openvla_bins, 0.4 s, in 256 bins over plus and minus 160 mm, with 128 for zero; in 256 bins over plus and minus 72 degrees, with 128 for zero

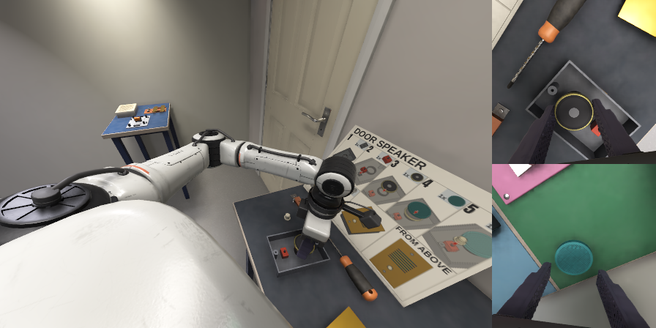R 716 593 7, 25 80 54, 31 -59 74, 69. L 167 226 467, 0 78 62, -45 55 -70, 55. Base. Camera 517, 0 -78 -62

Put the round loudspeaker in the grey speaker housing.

128 128 128 128 128 128 138 128 133 132 128 128 128 104 128 128 128
